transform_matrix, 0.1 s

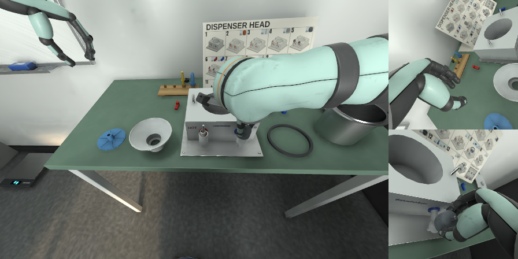R 522 -65 108, 0 0 -100, 84 -54 0, 29, tips 12 18 104, 20 58 106, 5 60 105. L 529 312 286, 0 0 -100, -91 42 0, 26, tips 12 -20 104, 21 -58 106, 5 -59 106. Base. Camera 258 17 393, 65 14 -75, 15 -99 -5
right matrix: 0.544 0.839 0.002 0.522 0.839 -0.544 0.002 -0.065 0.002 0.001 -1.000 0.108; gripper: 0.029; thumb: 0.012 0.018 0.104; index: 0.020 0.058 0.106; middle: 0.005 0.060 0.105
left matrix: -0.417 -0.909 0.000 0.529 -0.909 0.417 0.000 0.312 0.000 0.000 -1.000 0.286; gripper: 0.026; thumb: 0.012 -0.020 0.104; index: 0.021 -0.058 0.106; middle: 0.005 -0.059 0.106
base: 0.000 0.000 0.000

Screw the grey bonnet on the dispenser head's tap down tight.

right matrix: 0.547 0.837 0.002 0.521 0.837 -0.547 0.000 -0.065 0.001 0.001 -1.000 0.109; gripper: 0.014; thumb: 0.014 0.029 0.102; index: 0.020 0.050 0.104; middle: 0.005 0.053 0.103
left matrix: -0.417 -0.909 0.001 0.529 -0.909 0.417 0.001 0.312 -0.001 -0.001 -1.000 0.286
